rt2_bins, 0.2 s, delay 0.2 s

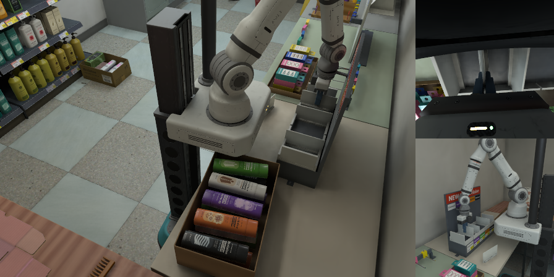R 345 272 144, 1 0 -100, -5 -100 0, 4. Base. Camera 315 -823 937, -27 65 -71, 93 37 -1

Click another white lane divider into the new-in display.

0 128 128 118 128 128 128 247 128 128 128
